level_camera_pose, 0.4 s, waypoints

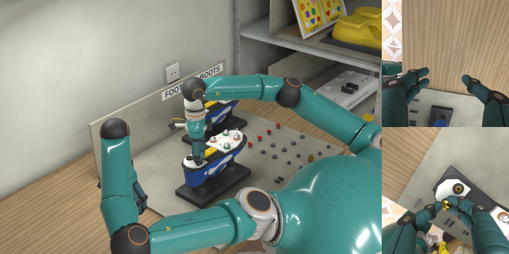R -25 905 1366, 0 100 1, 6 -1 100, 9, tips 0 -14 144, 12 11 146, -12 13 147. L -220 900 1138, 1 100 1, -82 0 58, 62, tips 0 40 145, 12 -39 146, -12 -39 147. Base. Camera 1076, -3 50 86, 100 5 0
R494726592500600501506499600009t500500500i500500500m500500500 L445725535501600501418500558062t500500500i500500500m500500500 B500500500

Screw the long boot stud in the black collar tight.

R493726592501600500581499559000t500505498i500495498m500491497 L445725534501600501418500558063
